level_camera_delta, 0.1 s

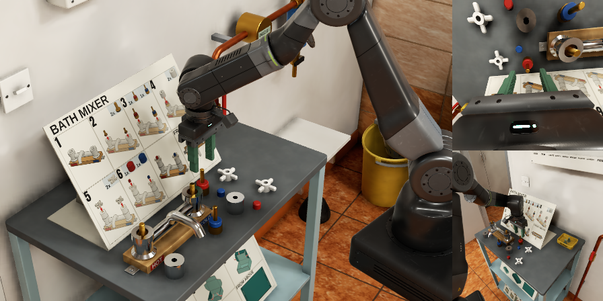R -58 949 1364, 0 100 0, -58 0 -82, 50. Base. Camera 1046, 0 56 83, 100 0 0

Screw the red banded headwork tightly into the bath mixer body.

R500503500500500500500 B500500500
